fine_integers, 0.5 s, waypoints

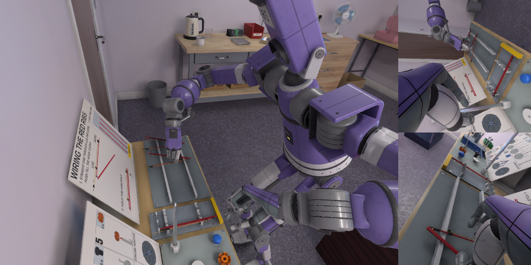R 460 -126 27, 1 0 -100, 21 98 0, 29, tips 16 16 107, 16 78 107, 6 43 74, -10 40 66. L 416 309 212, 72 1 -69, -1 100 0, 5, tips 15 -33 124, 15 -61 126, 6 -44 74, -10 -40 66. Base. Camera 611 585 710, -26 -76 -60, -96 28 7
46044,-12617,2675,3388,31179,22,2941,1570,1632,10676,1589,7795,10750,600,4350,7436,-977,3990,6584,41649,30877,21224,-107,23358,66,478,1488,-3268,12445,1537,-6115,12568,641,-4376,7425,-980,-4030,6591,0,0,0

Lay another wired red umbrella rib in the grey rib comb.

46123,-12994,906,2529,31278,20,2946,1563,1607,10663,1574,7803,10747,598,4351,7447,-979,3990,6595,41638,30889,21223,-109,23358,73,493,1488,-3271,12446,1545,-6039,12567,637,-4370,7352,-977,-4035,6515,0,-3,0
